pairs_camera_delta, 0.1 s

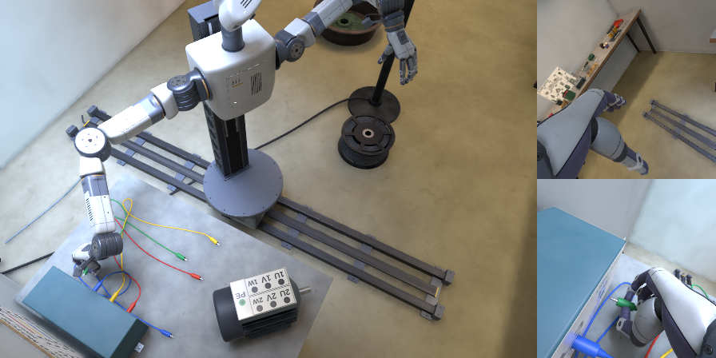R -606 308 1276, -13 73 67, -89 -39 25, 2, tips 18 34 106, 20 58 108, 6 45 63, -10 43 56, -22 42 51. L 421 -368 1288, 1 53 85, -55 -71 44, 96, tips 15 12 123, 21 -106 124, 4 -106 125, -13 -107 122, -28 -104 102. Base. Camera 1289, -1 -53 -85

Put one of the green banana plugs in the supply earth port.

R: position x=-2 y=+3 z=-2 rotation rx=-0.2 ry=-0.2 rz=+0.4 grip=-2 thumb thumb_x=+1 thumb_y=+8 thumb_z=-4 index index_x=+0 index_y=-7 index_z=-4 middle middle_x=+0 middle_y=+0 middle_z=+0 ring ring_x=+0 ring_y=+0 ring_z=+0 little little_x=+0 little_y=+0 little_z=+0 | L: position x=+0 y=+0 z=+0 | base forward=+0 left=+0 turn_left=+0.0
